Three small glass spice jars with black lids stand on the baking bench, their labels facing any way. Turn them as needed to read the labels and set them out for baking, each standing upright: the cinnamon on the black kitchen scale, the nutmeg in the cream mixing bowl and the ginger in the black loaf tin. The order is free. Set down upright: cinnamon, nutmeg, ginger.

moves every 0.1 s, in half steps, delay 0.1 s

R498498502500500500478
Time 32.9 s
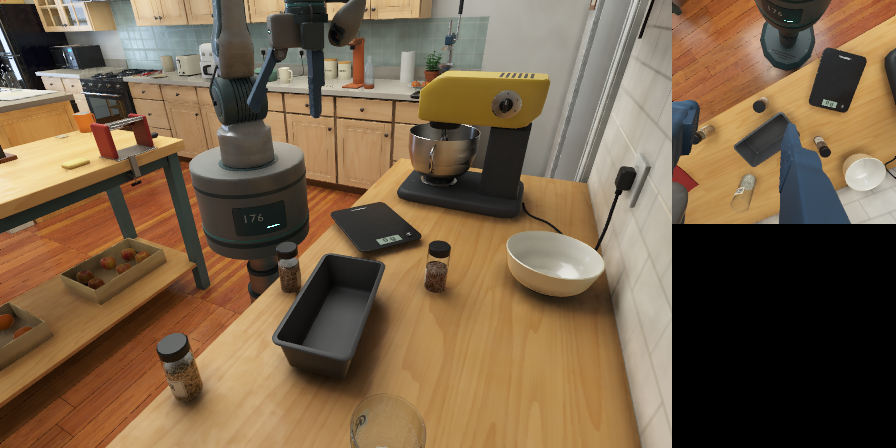C529 R487539411500600501596500530090e441445490

R492504493
R482516477498502500500
R473530458
R462540442500504500500
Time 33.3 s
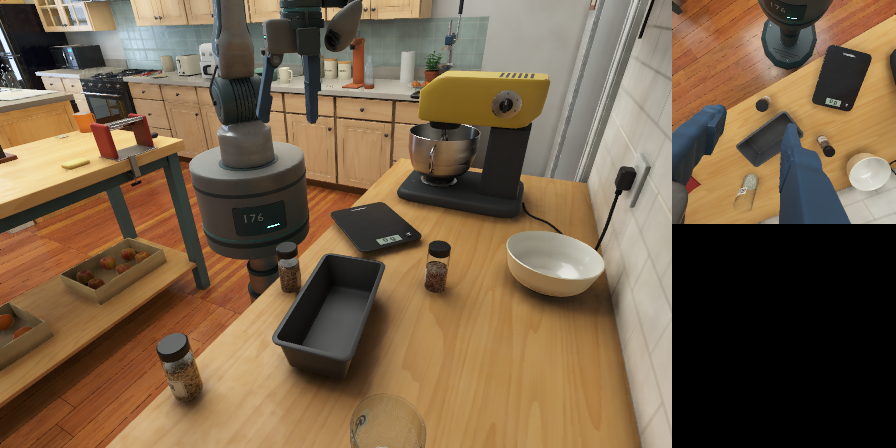C529 R485541408500600500596500529068e442446488

R455546431
R453548427498504500500
R453550427
R451550427
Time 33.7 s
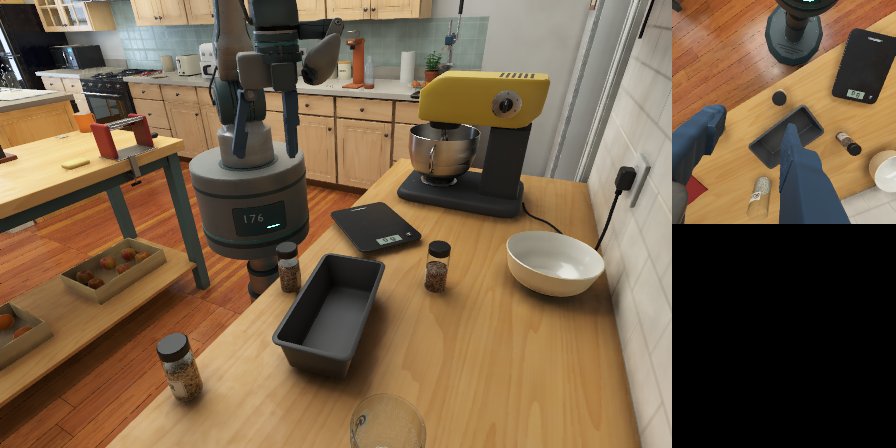C529 R476552392500600501597500526068e444449476

R451550425
R451550425
R453550425
R453550425498498500500
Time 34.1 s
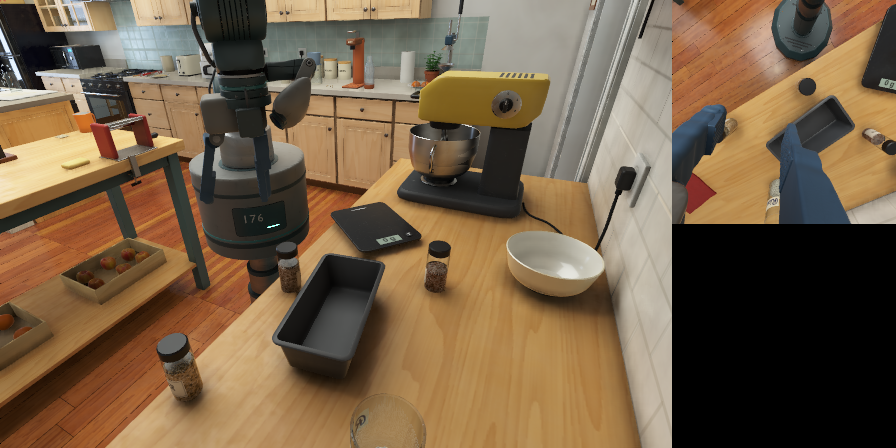C529 R466564376500600501597499526068e445455460

R453552425498496500500
R453552427
R453550427498496502500
R453550427
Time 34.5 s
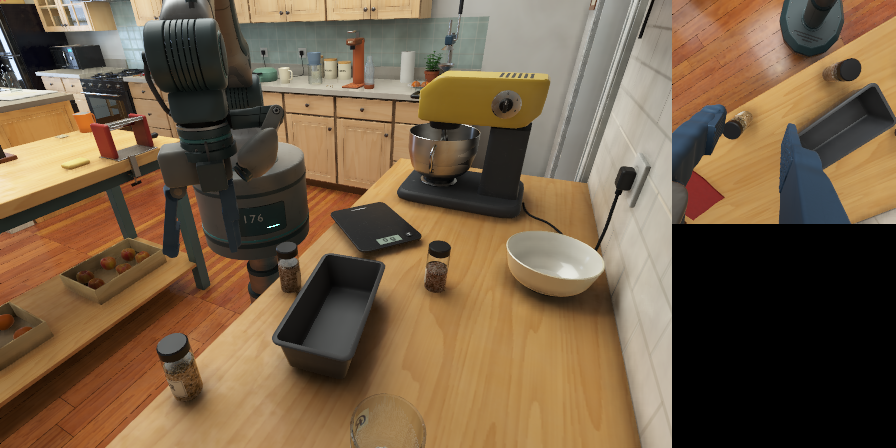C529 R456575359501600501596499528068e443464444

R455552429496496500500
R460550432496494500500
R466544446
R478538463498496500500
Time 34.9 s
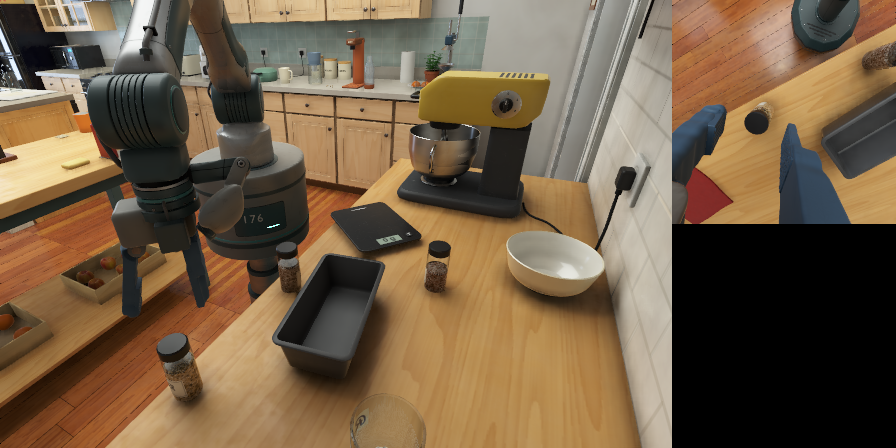C529 R447587343500600501595499532068e439476430

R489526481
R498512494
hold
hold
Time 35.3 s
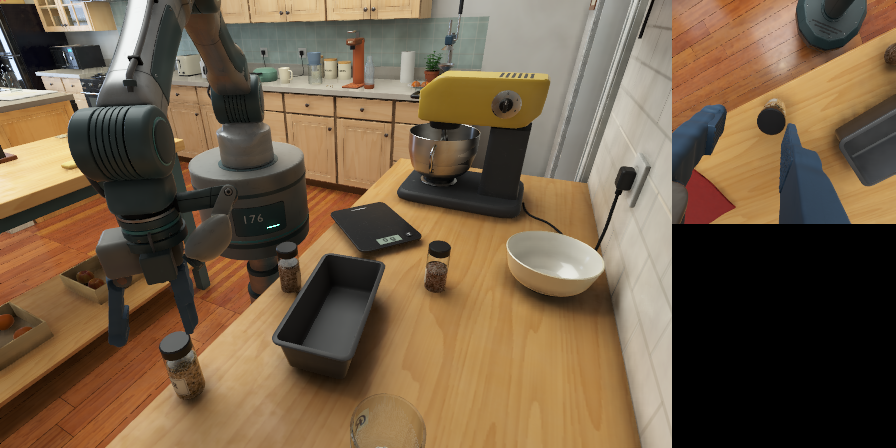C529 R444593339501600500594499533068e438483424

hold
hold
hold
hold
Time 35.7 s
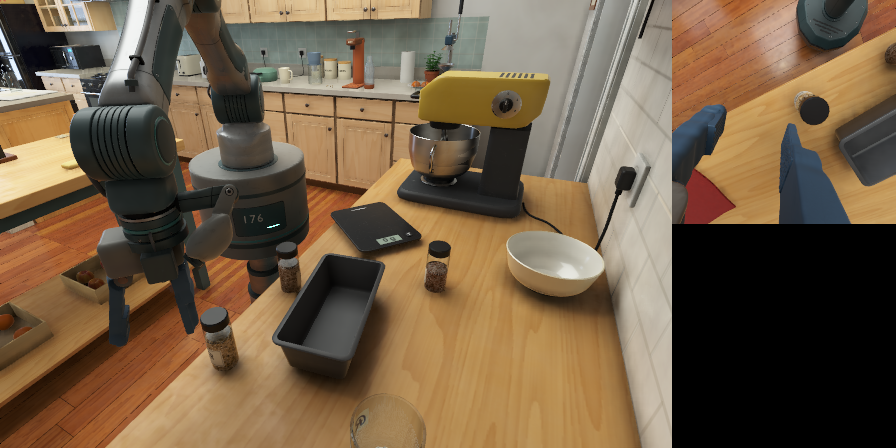C529 R444592339500600500594500533068e438483424

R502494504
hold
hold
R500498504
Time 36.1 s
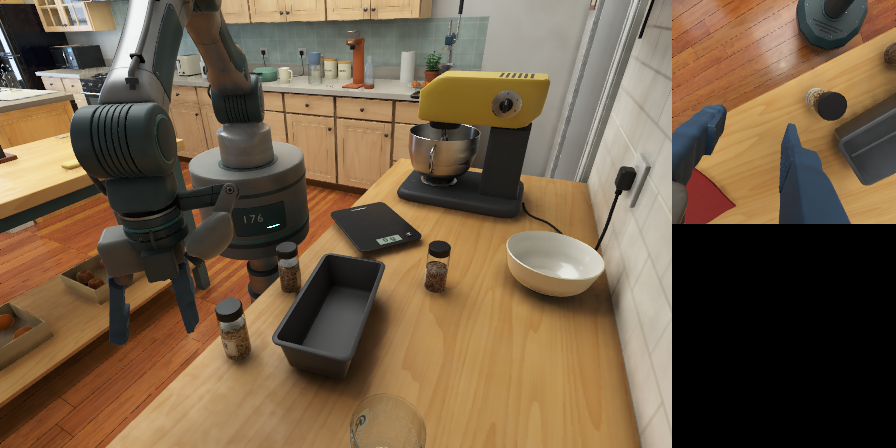C529 R445592340500600500594500533068e438482425

hold
R504496506
R513494517500498500500
R524492533500496502500
R537490548500492502500
R548488557500490500500
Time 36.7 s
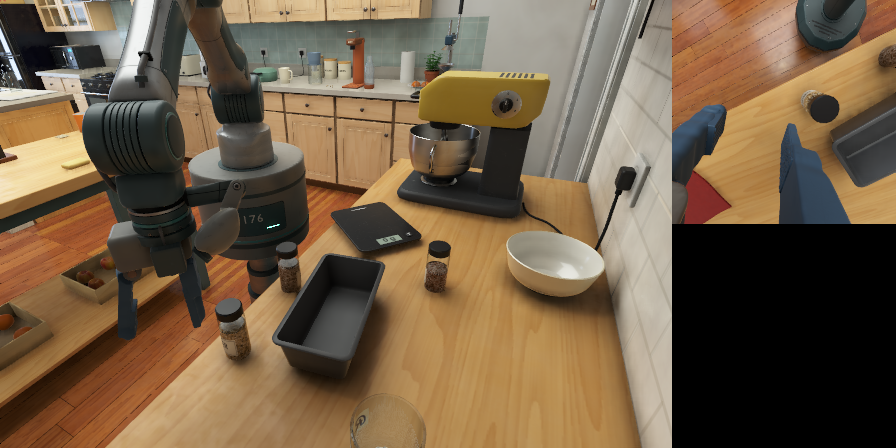C529 R447592343500600500594500534068e439480427

R550490559500490500500
R546496555500492500500
R535504544500494500500
R524508531502494500500
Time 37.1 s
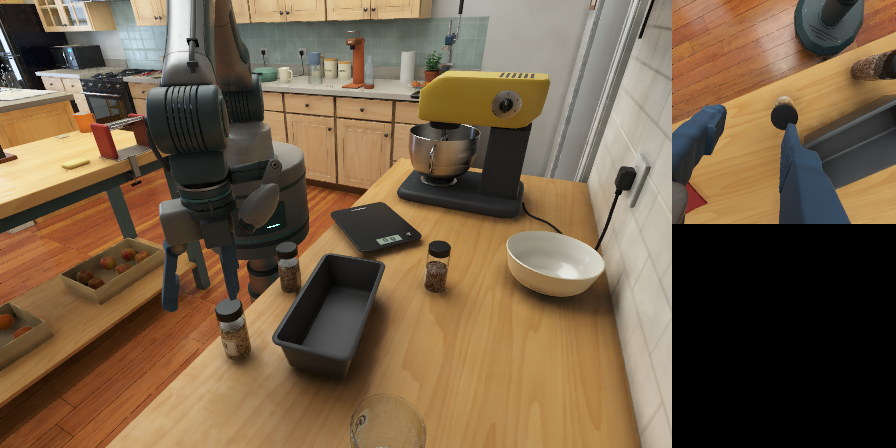C529 R457590355499600499591501541068e444472434

R511508515
R502504506
R500500502500500498500
hold
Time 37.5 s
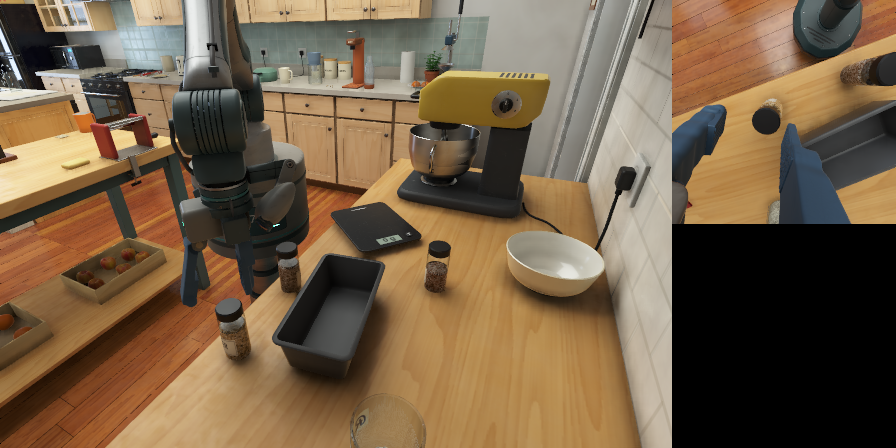C529 R460592358499600500590500543068e446472435

hold
R500516502
R500536502
R498550502
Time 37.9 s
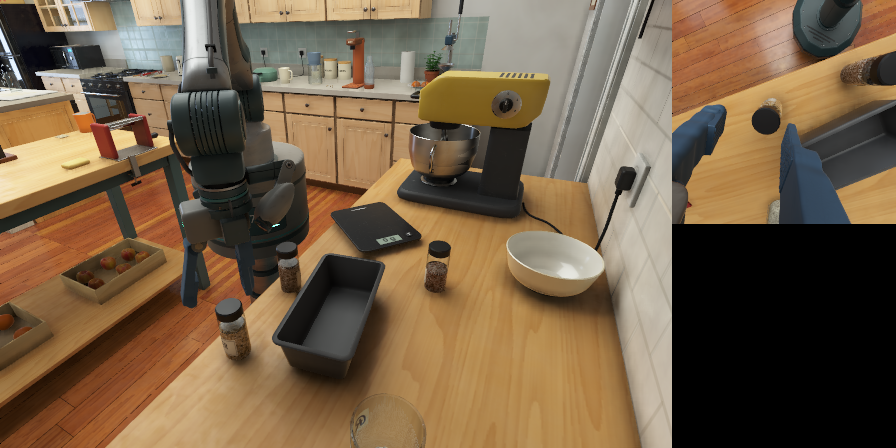C529 R460594358500600500590500543068e446472435

R496552500
R494542500498502500500
R494530500498502500460
R496514500500500500460
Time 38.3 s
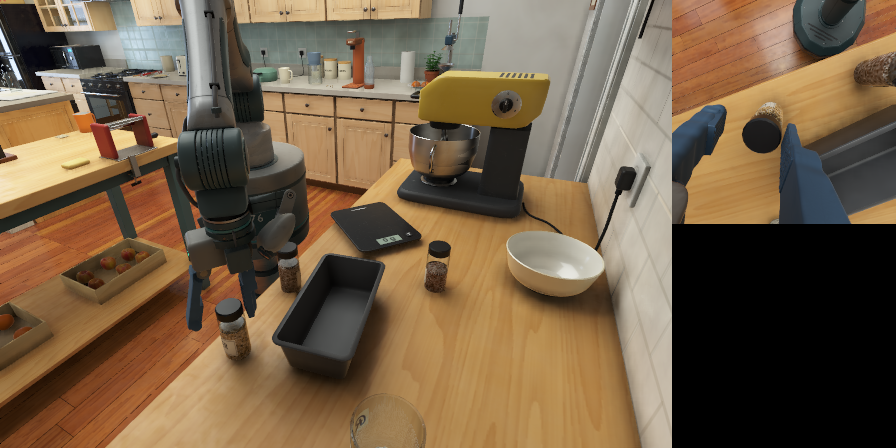C529 R459605358500600500590500543068e446477430

R498504502500500500460
hold
R500498502500500500460
R500498502500500500490
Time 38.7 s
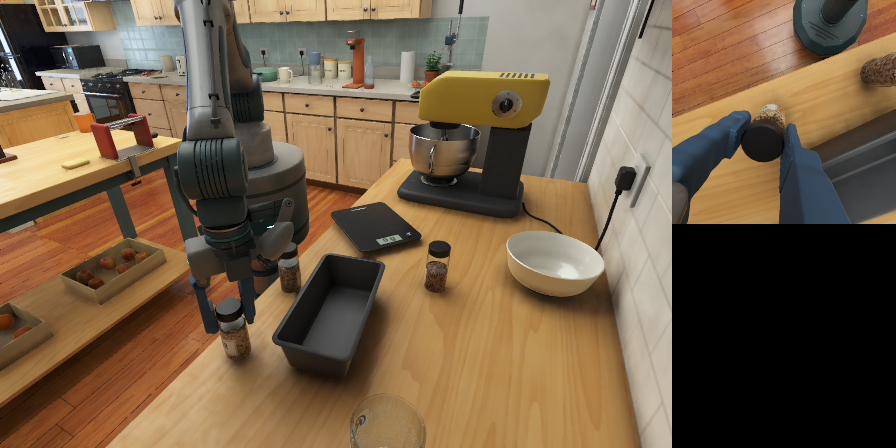C529 R459607358500600500591500542042e446478429

R502498502500500500490
R502498502500500500490
hold
hold
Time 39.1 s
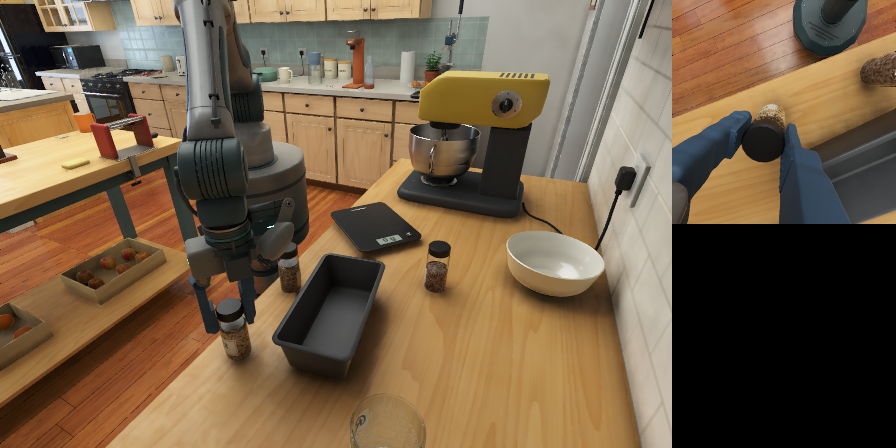C529 R459607358500600500591500542041e446478429

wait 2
R500478502
R502456504498498500500
R508432507498492500500
R519420513500486500500
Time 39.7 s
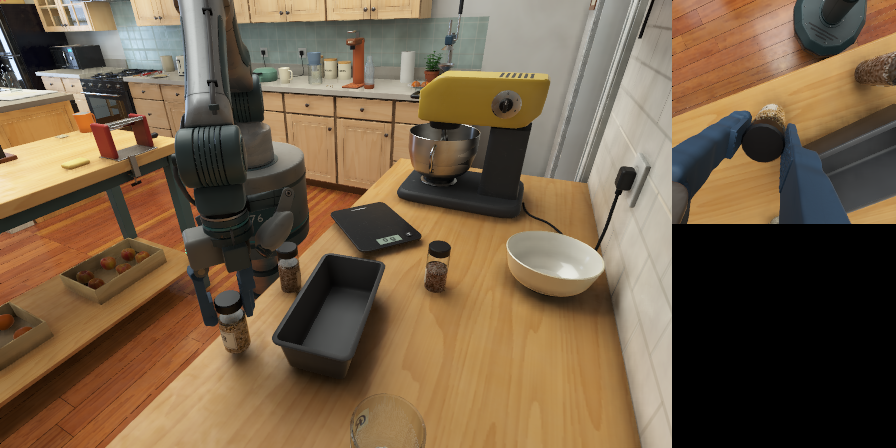C529 R459601358500600500590500544041e446476431

R541422517502480500500
R562432524502474502500
R576446529500470502500
R584458533500470500500
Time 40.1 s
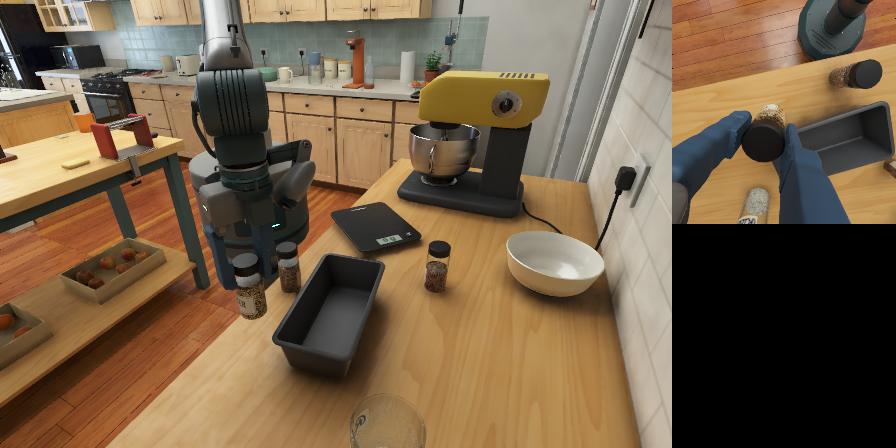C529 R469586362500600500581500558041e448469439

R588470534500470500500
R588478534500468500500
R584488533500470498500
R576498531502474498500
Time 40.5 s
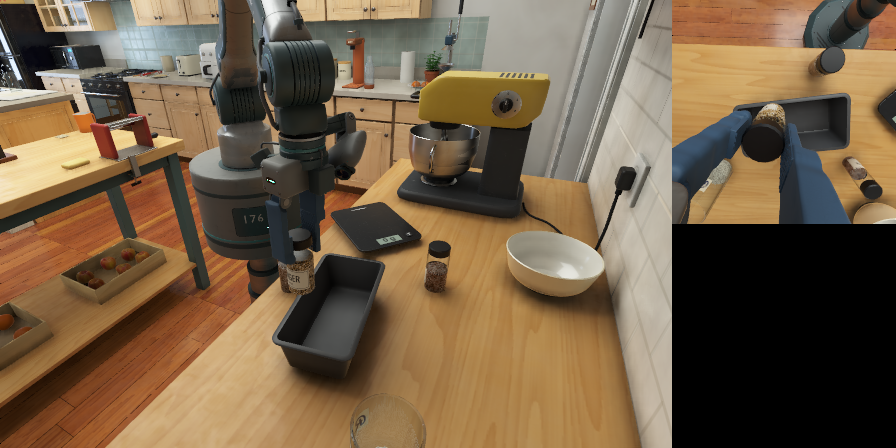C529 R488580369499600500566501576041e456466445

R553512521502480498500
R529524512500488498500
R508520505
R500506504
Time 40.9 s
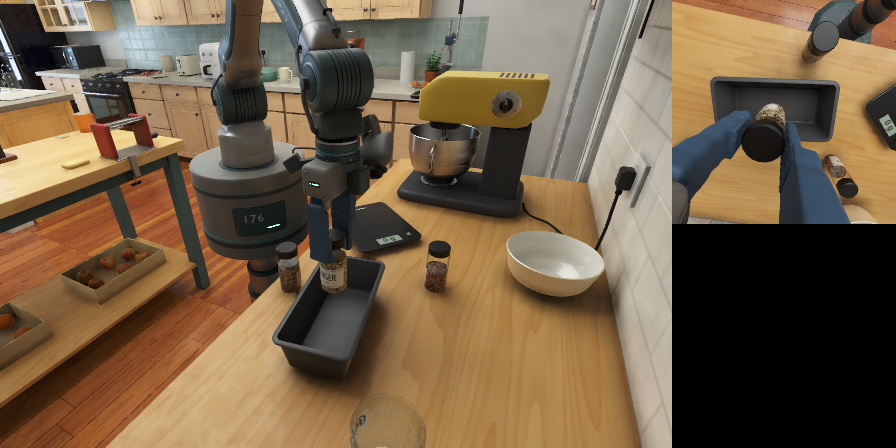C529 R499584373500600500556500583041e462468446

R498498502500500500500
hold
hold
hold
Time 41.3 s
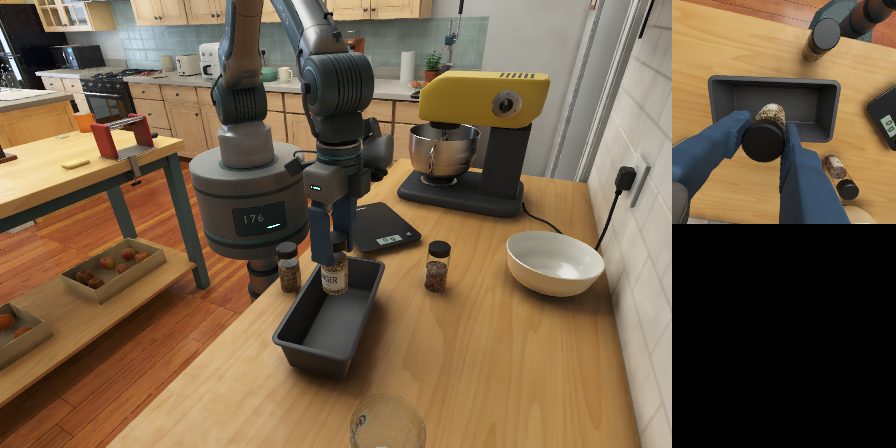C529 R499585373500600500555500583041e462468445

R496496502
R494496502
R494496500
hold
hold
